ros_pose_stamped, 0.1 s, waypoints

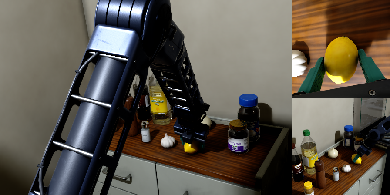R 621 578 32, 16 46 -87, 76 -62 -18, 57. Camera 320 -448 643, 14 92 -36, 98 -19 -11
pose: {position: {x: 0.6205, y: 0.5780, z: 0.0316}, orientation: {x: -0.883, y: -0.395, z: -0.174, w: 0.183}}
gripper: {position: 0.0574}

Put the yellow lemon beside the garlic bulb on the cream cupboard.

pose: {position: {x: 0.6206, y: 0.5777, z: 0.0303}, orientation: {x: -0.882, y: -0.396, z: -0.176, w: 0.185}}
gripper: {position: 0.0714}
